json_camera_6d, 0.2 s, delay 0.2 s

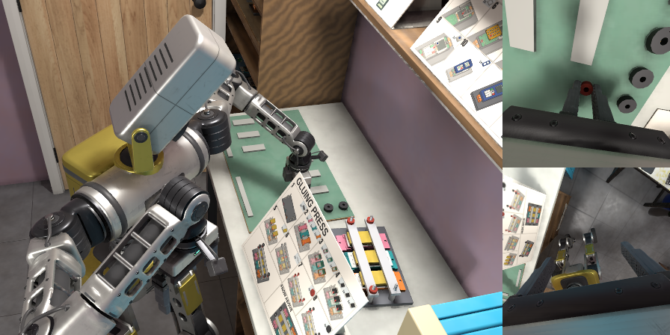R -113 207 957, -5 75 66, -60 51 -62, 110. L 139 87 1712, -5 75 66, 25 65 -72, 20. Base. Camera 1211, 5 -75 -66
{"right": {"position": [-0.113, 0.207, 0.957], "rotation": [0.802, 0.426, -0.419, -0.595, 0.508, -0.623], "gripper": 0.110}, "left": {"position": [0.139, 0.087, 1.712], "rotation": [0.968, -0.125, 0.219, 0.246, 0.652, -0.717], "gripper": 0.020}, "base": [0.000, 0.000, 0.000]}

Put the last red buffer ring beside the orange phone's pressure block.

{"right": {"position": [-0.113, 0.207, 0.957], "rotation": [0.802, 0.426, -0.419, -0.595, 0.508, -0.623], "gripper": 0.110}, "left": {"position": [0.147, 0.051, 1.669], "rotation": [0.968, -0.125, 0.220, 0.247, 0.653, -0.716], "gripper": 0.011}, "base": [0.000, 0.000, 0.000]}
